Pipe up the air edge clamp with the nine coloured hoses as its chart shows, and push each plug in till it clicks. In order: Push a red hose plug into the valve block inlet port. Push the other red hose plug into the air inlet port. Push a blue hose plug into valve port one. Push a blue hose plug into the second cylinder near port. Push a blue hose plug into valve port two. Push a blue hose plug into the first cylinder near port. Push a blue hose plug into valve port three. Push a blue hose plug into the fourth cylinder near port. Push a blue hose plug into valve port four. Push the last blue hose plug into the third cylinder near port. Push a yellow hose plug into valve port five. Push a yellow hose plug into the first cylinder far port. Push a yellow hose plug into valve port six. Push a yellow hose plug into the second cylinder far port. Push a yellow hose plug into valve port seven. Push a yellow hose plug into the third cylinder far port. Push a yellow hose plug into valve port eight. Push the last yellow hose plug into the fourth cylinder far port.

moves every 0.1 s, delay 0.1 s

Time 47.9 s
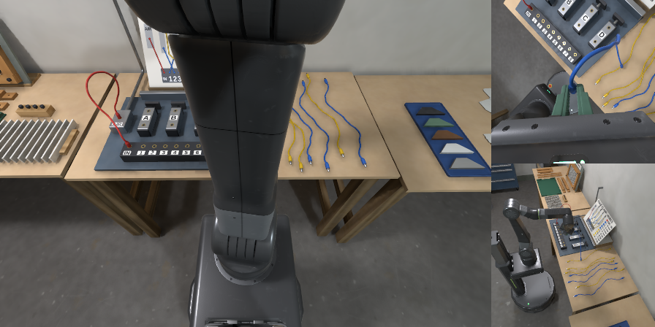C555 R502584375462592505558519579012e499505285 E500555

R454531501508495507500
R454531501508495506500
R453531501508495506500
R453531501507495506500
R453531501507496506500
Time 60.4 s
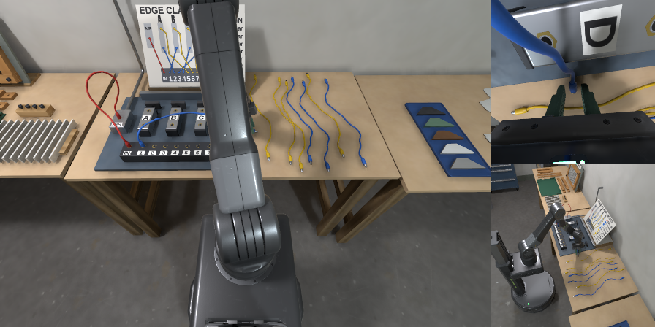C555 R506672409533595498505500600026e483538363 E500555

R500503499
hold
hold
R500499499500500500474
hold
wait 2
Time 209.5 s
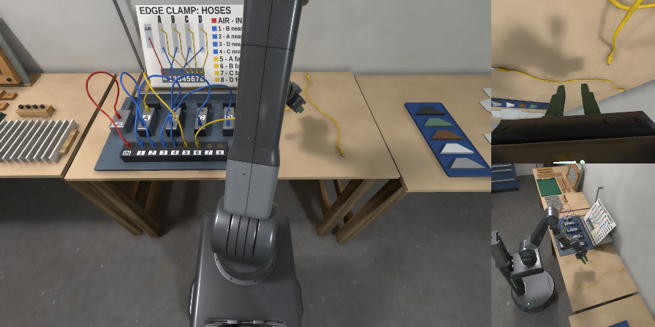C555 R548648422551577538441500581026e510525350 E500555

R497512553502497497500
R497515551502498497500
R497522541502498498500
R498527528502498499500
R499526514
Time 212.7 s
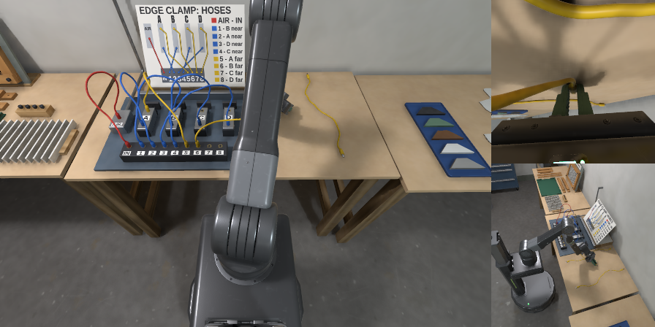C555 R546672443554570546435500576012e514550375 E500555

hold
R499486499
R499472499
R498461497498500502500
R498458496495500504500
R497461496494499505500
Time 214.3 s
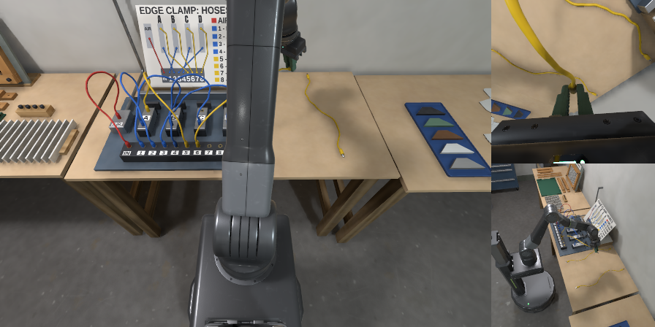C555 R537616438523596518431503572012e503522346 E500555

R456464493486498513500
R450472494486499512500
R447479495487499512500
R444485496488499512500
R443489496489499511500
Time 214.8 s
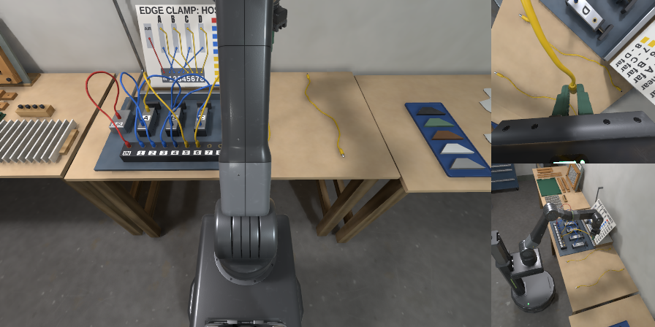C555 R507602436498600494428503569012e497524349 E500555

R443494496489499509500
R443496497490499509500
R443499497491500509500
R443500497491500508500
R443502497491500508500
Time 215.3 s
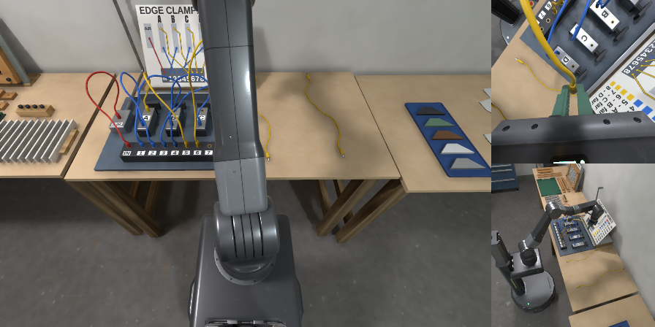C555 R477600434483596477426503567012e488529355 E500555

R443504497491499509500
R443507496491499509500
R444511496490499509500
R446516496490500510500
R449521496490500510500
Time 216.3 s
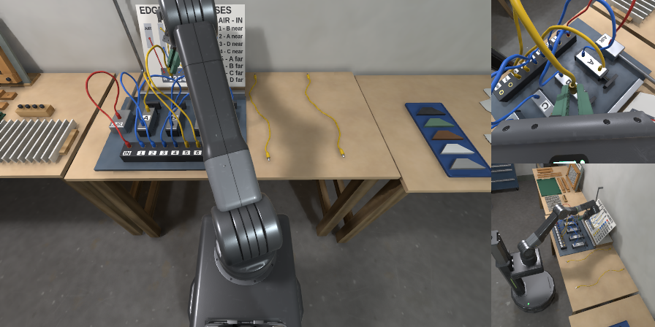C555 R431626430459575448423501563012e471553372 E500555

R490551493496500505500
R494547493497500504500
R497541493
R500532494
R501523495500500500500
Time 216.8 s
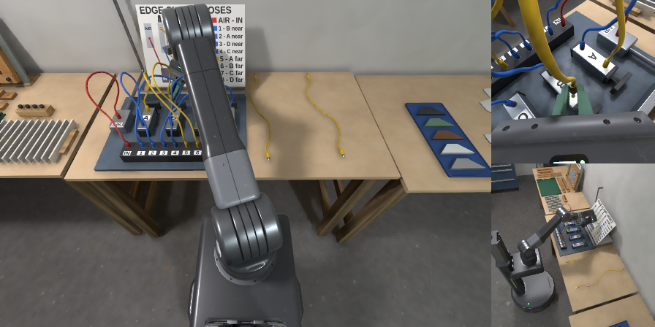C555 R427650427454570444423500563012e469563378 E500555

R501511497
R501503499
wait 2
R501499499
hold
R502499499
hold
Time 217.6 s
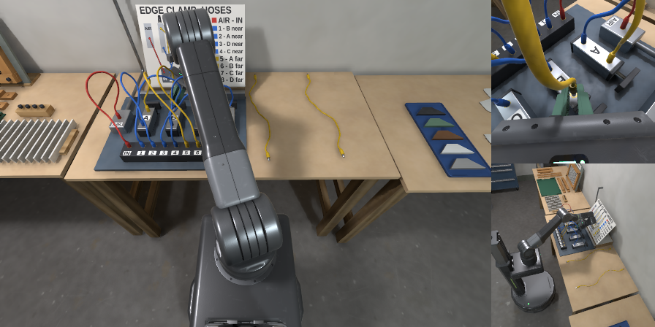C555 R428653427455569444423500563012e468565379 E500555

hold
hold
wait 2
R501502499
R501505499
R501508499
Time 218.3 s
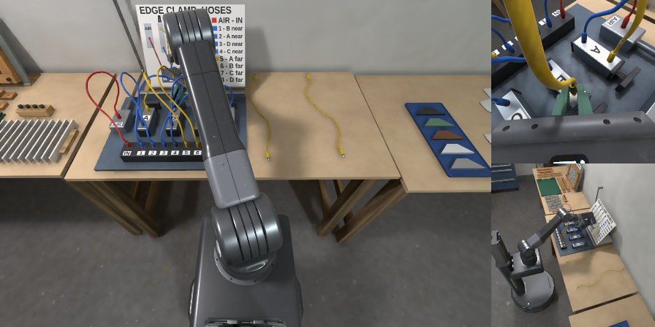C555 R428655427455569444423500563012e468565379 E500555

R501508499
R501505499
R501502499
hold
hold
R501504499
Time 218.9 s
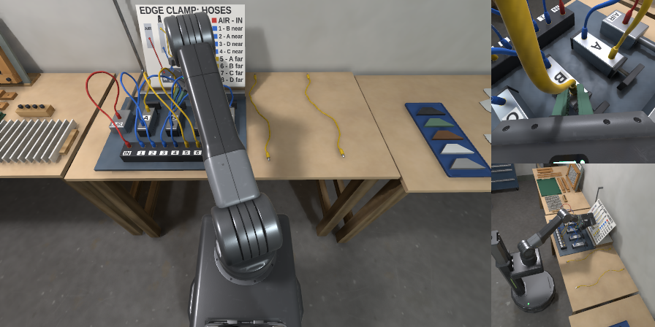C555 R428657427454569444423500563012e468567380 E500555

R501507499
R501508499
R501508499
R501510499
R501509499
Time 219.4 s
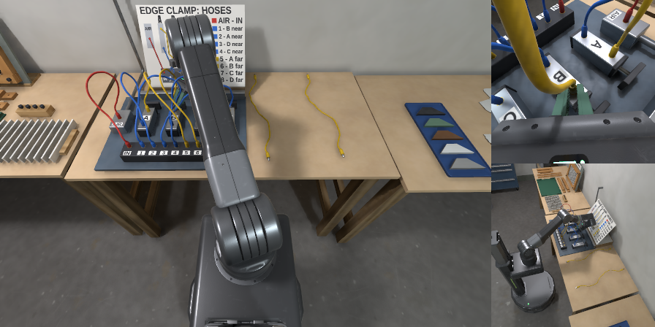C555 R428659427454569444423500563012e468569381 E500555

R501508499
hold
hold
R501502499
R501498499
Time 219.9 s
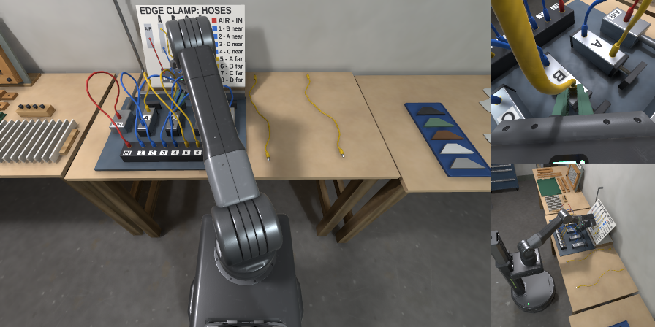C555 R428659427454569444423500563012e468569382 E500555

R501497499
hold
hold
R501498499500500500514
hold
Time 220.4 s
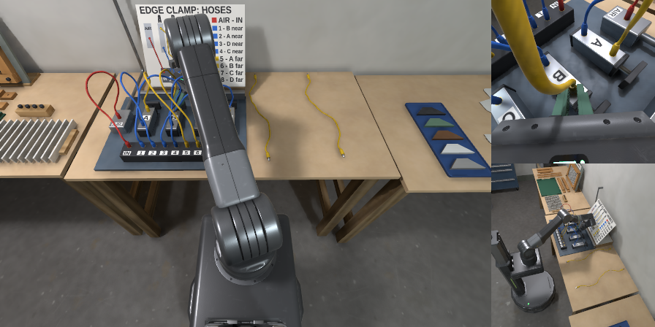C555 R428659427455570444423500563012e468568380 E500555

R502499499
hold
R501500499
hold
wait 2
R507490506
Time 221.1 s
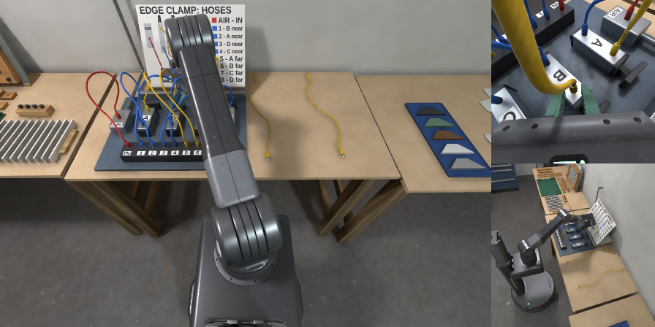C555 R428659427455569444423500563026e468568381 E500555

R514479515501500499500
R519468521503503495500
R520462522505505490500
R519462518506508487500
R516466513506510485500
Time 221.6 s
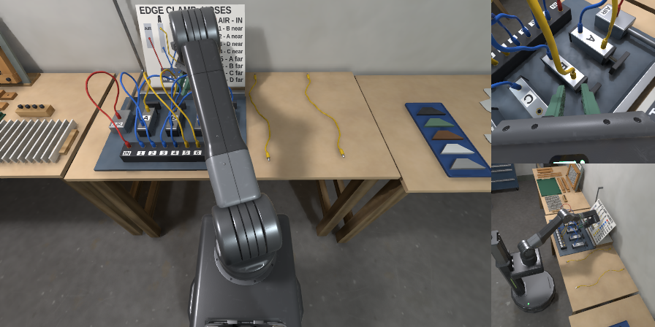C555 R437641438461580454429507570026e472562379 E500555

R514469509505511484500
R512469506505511485500
R511470504505512486500
R511469503504513486500
R513470501504514487500
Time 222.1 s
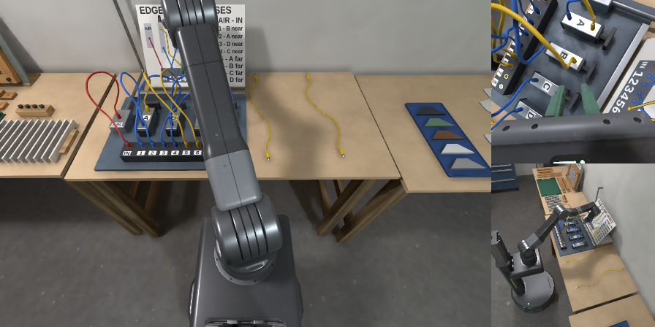C555 R444625441476592468451517585026e472550371 E500555

R516471500503515488500
R521474497503516488500
R526479495502516489500
R531482492501516490500
R535486490501517491500
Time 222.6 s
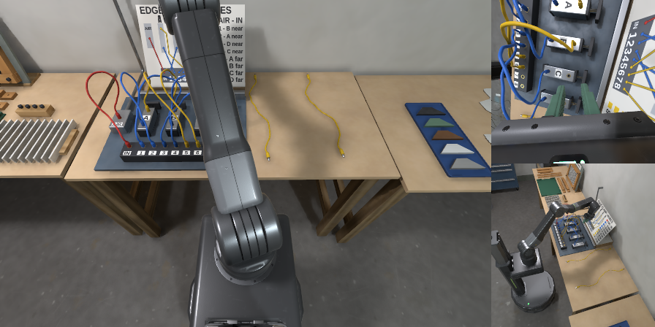C555 R455614440486596477479520596026e476539363 E500555

R539489487500517491500
R543492485500518492500
R547495483499518492500
R550497481498518493500
R552500480497517493500
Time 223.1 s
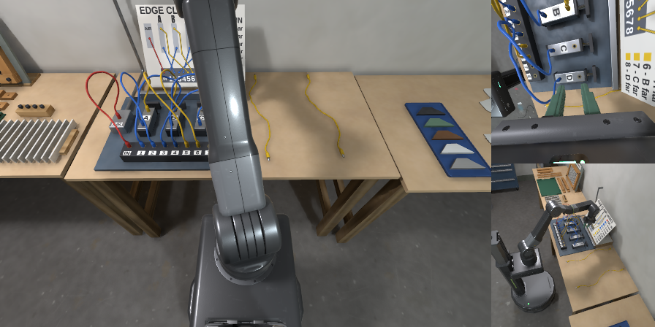C555 R478611432493598479515522597026e485529354 E500555

R554503479496517493500
R554506479496517492500
R553507478495517492500
R552509477495516492500
R552511477494516492500
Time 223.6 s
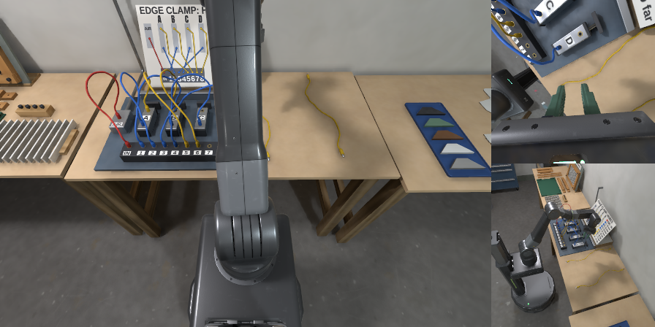C555 R509615420499596472550525583026e496525350 E500555

R552513477494515492500
R552515478494514491500
R550517477493514491500
R549518477493513491500
R549519477493512491500
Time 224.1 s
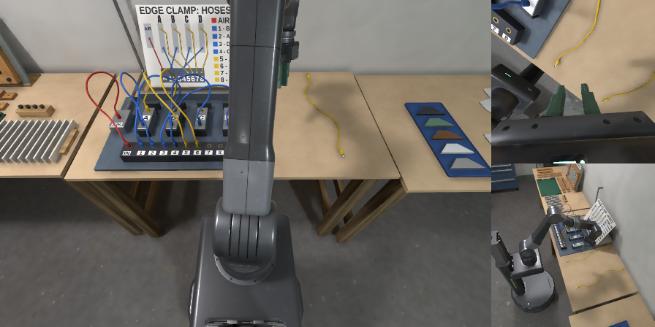C555 R534623409504592461572524565026e507527353 E500555

R549520477493512490500
R548523477493512490500
R547523477493511490500
R546524477493510490500
R546525477493510490500
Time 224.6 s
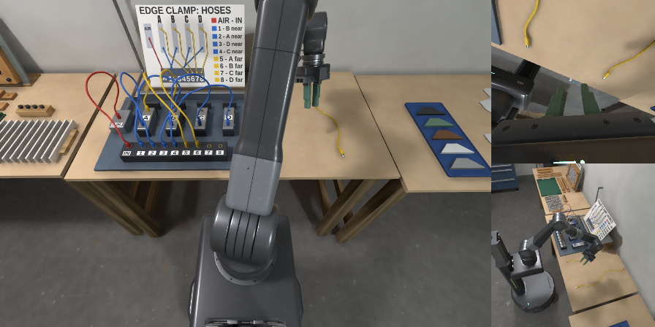C555 R563637396510584447588517543026e519534359 E500555

R545526478493510489500
R545526478493510489500
R544528478493509489500
R542529479493508489500
R533530483494507491500
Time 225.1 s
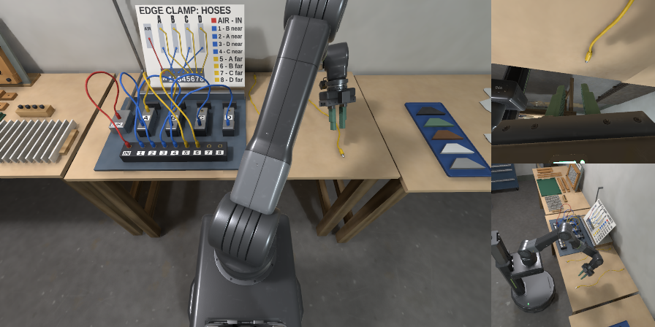C555 R586652385515574434597503526026e534548367 E500555

R523531488495505493500
R512528493
R503522498
R500511499
hold
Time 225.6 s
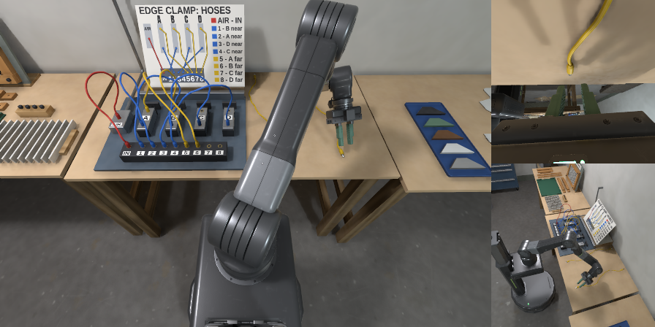C555 R591663383516571431597500523026e540558371 E500555

R499500499
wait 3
R498499500
hold
R498499499
hold
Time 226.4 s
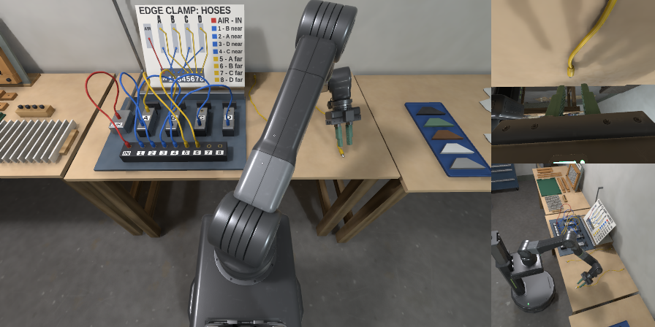C555 R590664383516571431597500523026e540558372 E500555

hold
hold
R499503499500503500500
R499509498500506500500
R499513497500508500500
R499514497500507500500
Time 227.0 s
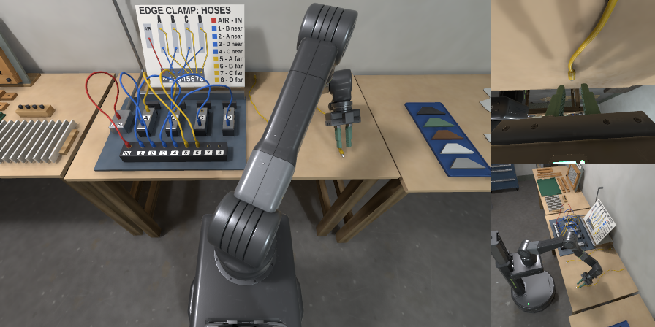C555 R590668382510571430599500514026e542561373 E500555

R499513497500505500500
R499511498
R499507499
hold
hold
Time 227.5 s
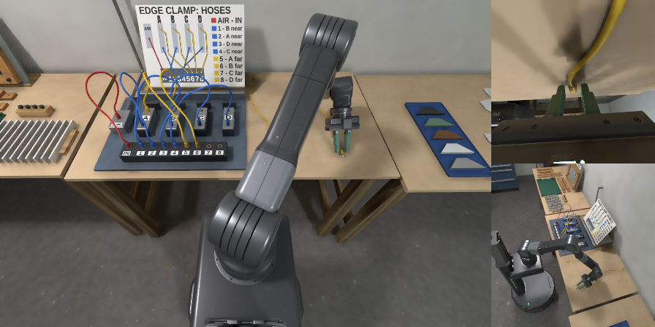C555 R590672382508571430599500511026e543565374 E500555

R499499499500500500474
hold
hold
hold
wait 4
R499486499
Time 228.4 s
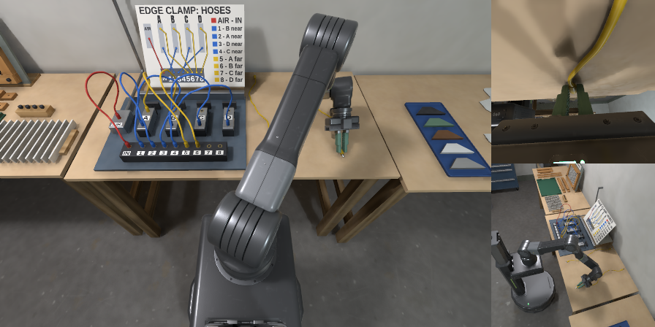C555 R590672382508570429599500511012e543565374 E500555

R496473499501500500500
R483467498505498502500
R469468497509495506500
R458471496512493508500
R454476495514493509500
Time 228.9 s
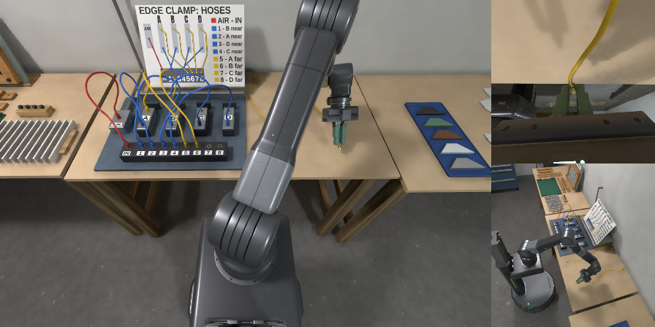C555 R577656381506580441598507519012e534546365 E500555

R452479495515493510500
R452481495515493510500
R452482494514492510500
R452483494514492510500
R453484494514493510500
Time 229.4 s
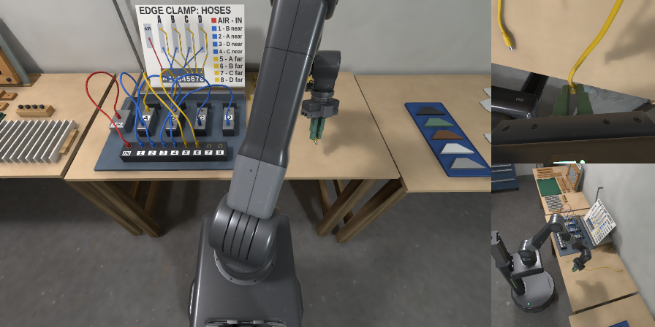C555 R551647378498594465592516537012e520526348 E500555

R453484494515493510500
R453485494515492510500
R453485494514492510500
R453486494514492510500
R453487495515493510500
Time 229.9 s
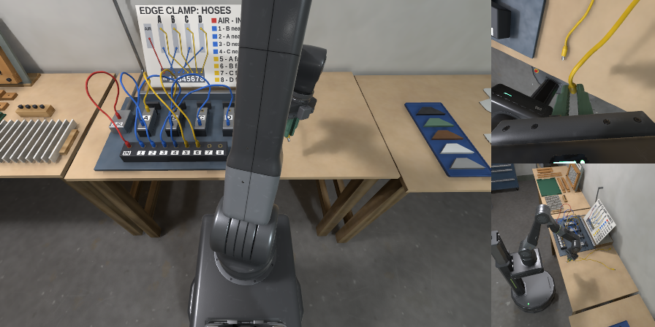C555 R529640375486598487583519552012e508513328 E500555

R454487495515493510500
R454488495514492510500
R454489495514492511500
R455490496515492511500
R455491497515492510500
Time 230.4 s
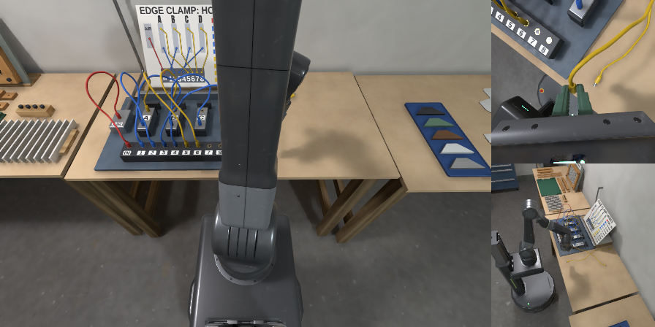C555 R505634373468594509571517568012e502507310 E500555

R455493497515492510500
R455496499515492510500
R456499501514492510500
R458505504514492510500
R459512508514492511500
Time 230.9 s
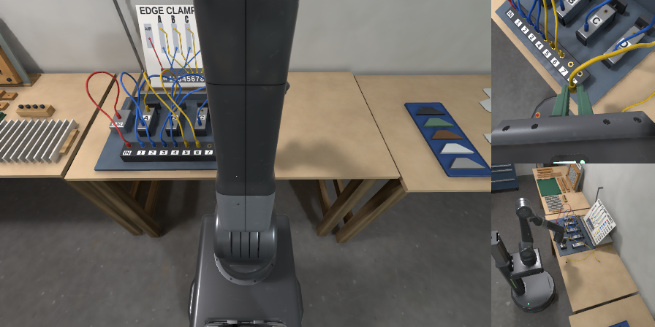C555 R481633373450582527558508581012e500507306 E500555

R465517514514492510500
R472520520513493509500
R482528518509496506500
R489534512504498503500
R494531506
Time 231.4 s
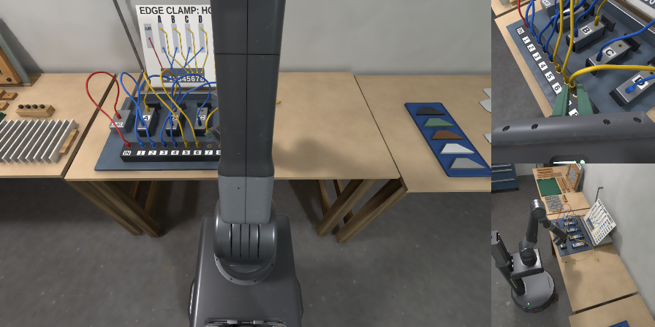C555 R467648380438570535549500587012e501514332 E500555

R496523503
R499512501
hold
hold
hold
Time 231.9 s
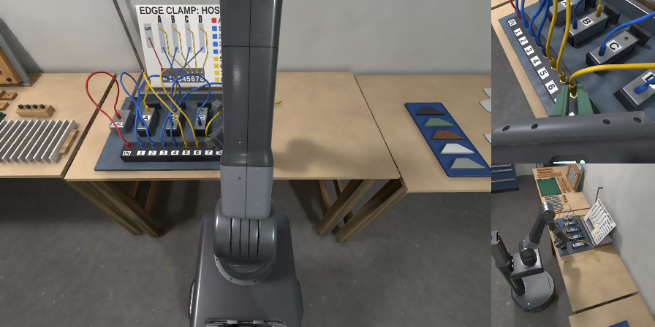C555 R467653380437570535549500587012e501519341 E500555

hold
hold
R500500500
hold
hold
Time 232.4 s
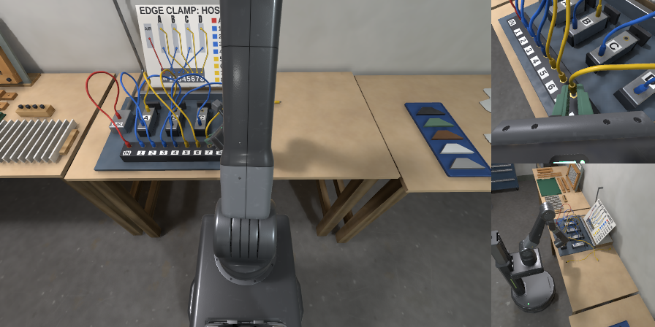C555 R467653381437570535549500587012e501519341 E500555

hold
hold
hold
R501504498
R501508498
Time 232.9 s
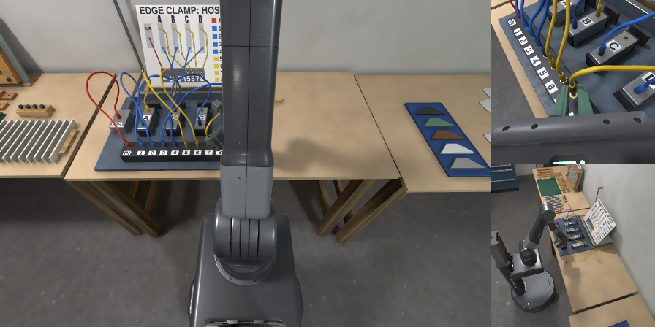C555 R467654380437570535549500587012e502520342 E500555

R500510499
R500509499
R500506499
hold
hold
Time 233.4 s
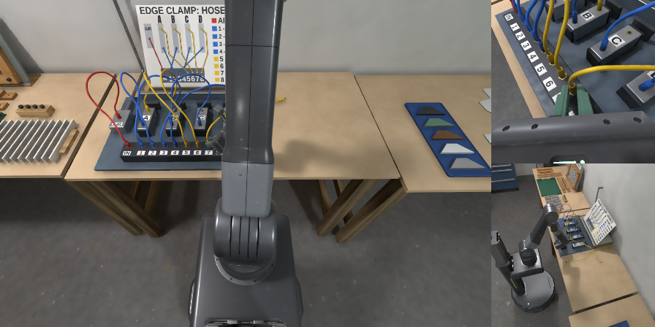C555 R467657380437569535549500587012e503523347 E500555

hold
hold
R500503499
R500506499
R501508499
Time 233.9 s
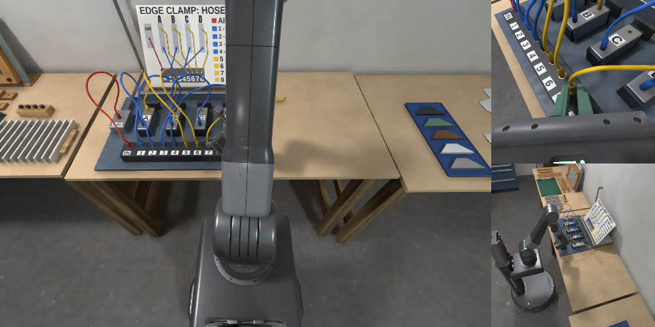C555 R467658380437569536549500587012e503523348 E500555

R500509499
R500509500
R501508499
hold
hold
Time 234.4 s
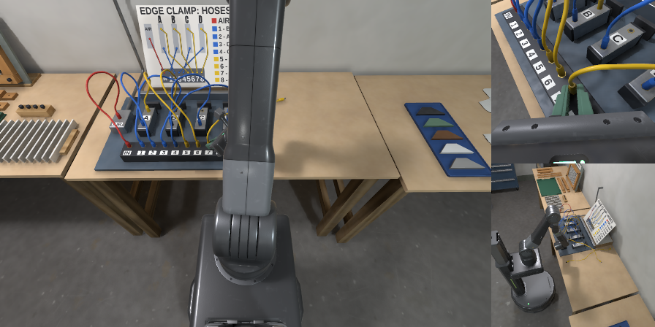C555 R467659381436568536549500587012e504525351 E500555

R500508499
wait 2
R501503499
R501499499
R501498499
R501498499500500499500
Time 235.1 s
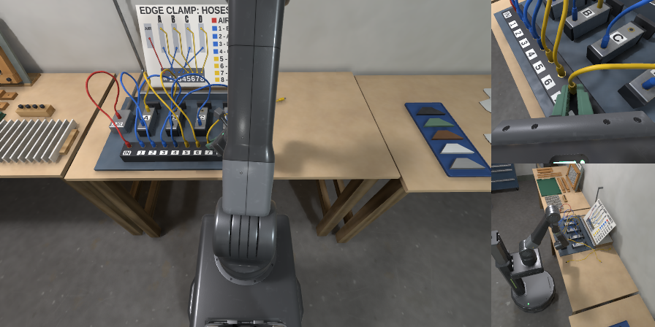C555 R467659380437569535549500587012e503524349 E500555

hold
hold
R501499499500500500514
hold
hold
hold
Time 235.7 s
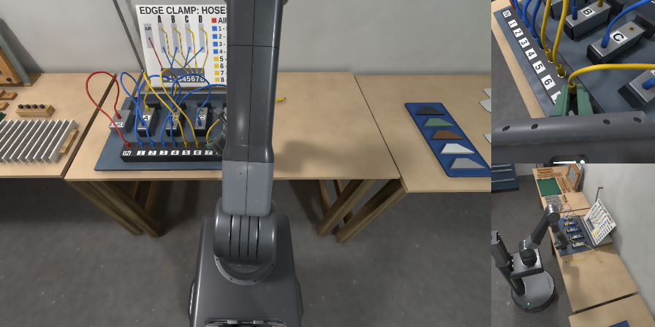C555 R467659380437569535549500587026e503524349 E500555

hold
hold
R507491495
R516480490501500499500
R525470486501498497500
R528466486501496495500
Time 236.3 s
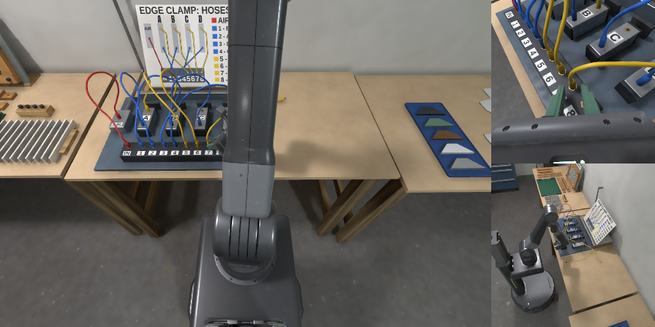C555 R472654377438570535549499587026e505518338 E500555

R529473495501493490500
R529485505502491486500
R529494513502490484500
R528497515502489484500
R526499516502489484500
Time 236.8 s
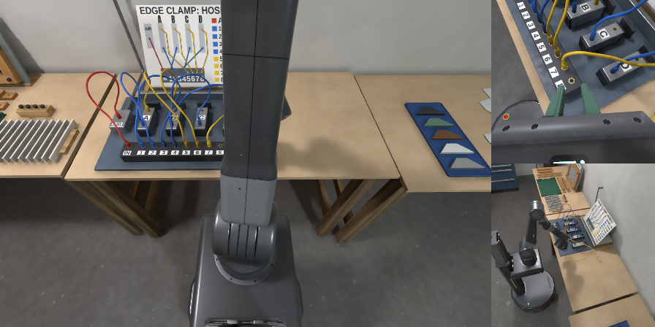C555 R487644379449581529533487593026e503511323 E500555

R526500517503489483500
R526501517503489483500
R526501517502490484500
R526501518502490484500
R526501518503489483500
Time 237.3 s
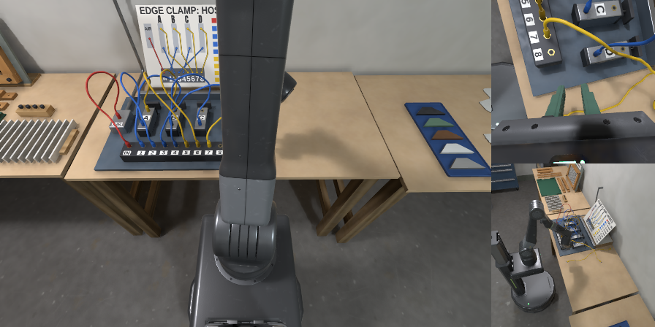C555 R502644387469592525509477597026e502512325 E500555

R526502518503489483500
R525502519503489484500
R525501519503489484500
R525501519502490484500
R525501519502490483500
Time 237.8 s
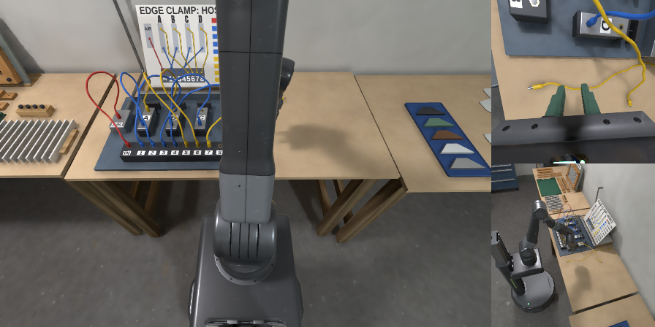C555 R515644397492596525482474595026e501514330 E500555

R525502519503489483500
R526501519503489484500
R526501519503489484500
R526501519503489484500
R525500518503490484500
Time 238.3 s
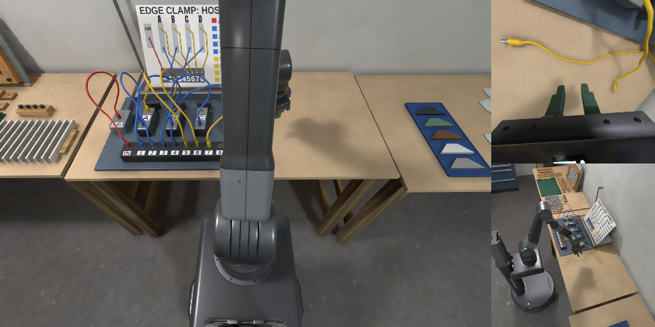C555 R529645408515594530456479587026e502517338 E500555

R524500518503490485500
R522500517503490486500
R520500516502491487500
R518499515502492487500
R518499515503492488500
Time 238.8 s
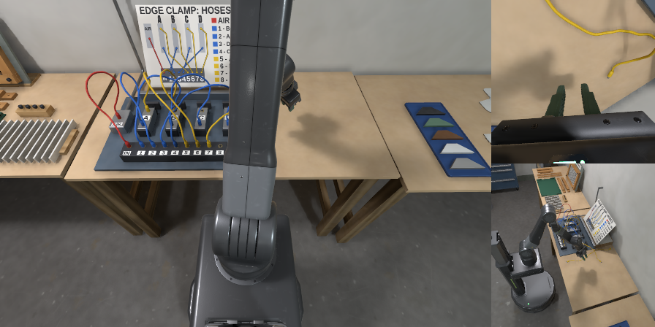C555 R541645417532587537438490578026e507521344 E500555

R518498514503492489500
R516498512502493490500
R512498510501494492500
R506499505501496495500
R502499501
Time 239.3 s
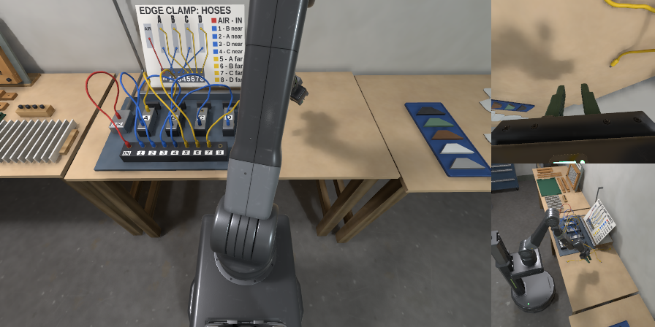C555 R549645424542579544428500569026e514524347 E500555

hold
hold
R497501509501503500500
R494503521501505499500
R491506532501507499500
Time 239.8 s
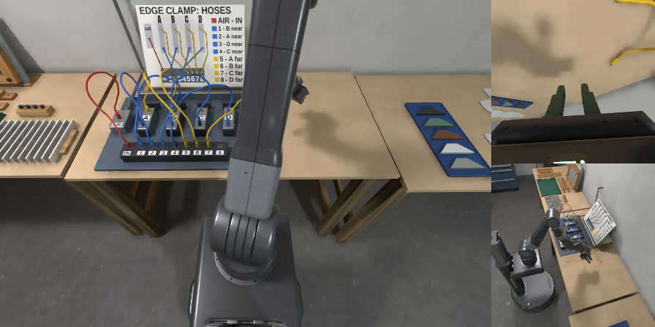C555 R548645427544578544429499571026e512526351 E500555

R490508538501509499500
R489509542501510498500
R489509543501510498500
R489512541501510498500
R490516537501509498500
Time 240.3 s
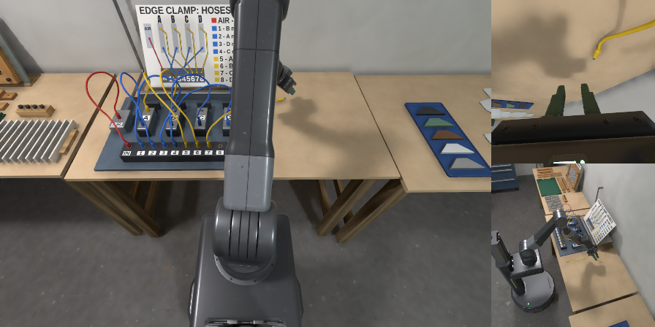C555 R543651450553576536444500583026e503540367 E500555

R492521527501507499500
R495524516501504499500
R498522506
R499517501
R500509499501500500500
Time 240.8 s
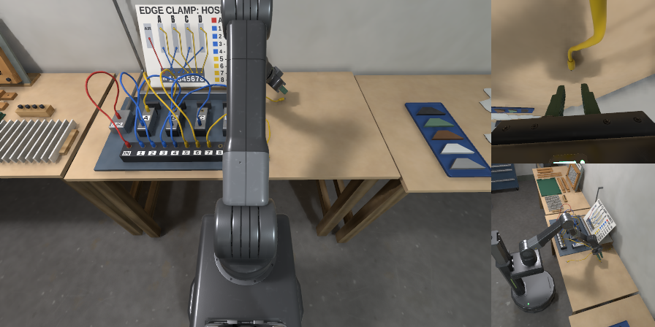C555 R540662459557575533450500586026e500552377 E500555

hold
hold
hold
hold
R500502499498500503500
R500506498496500506500
